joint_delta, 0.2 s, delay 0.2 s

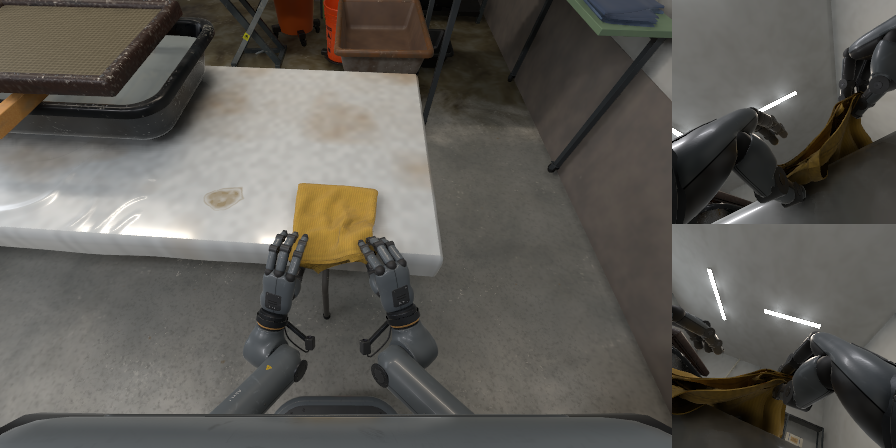R joints -18 22 -43 98 24 55 -20, 444 -62 781, 92 39 -9, 10 0 100, 3, tips 17 33 124, 24 52 125, 6 52 126, -13 48 121. L joints -15 14 -40 83 19 67 -18, 453 76 749, 95 -31 0, 0 -2 -100, 74, tips 17 -2 123, 28 -92 125, 6 -93 125, -17 -92 121. Torso joints 581. Base. Head 0 55. Camera 122 0 1325, 57 0 -82, 0 -100 0

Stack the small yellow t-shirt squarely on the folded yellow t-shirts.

R500500500500500500500497t506540480i498475488m500484491r500500500 L504498498491500506500485t500491501i500506500m500509500r500506500 B500500500 E501500
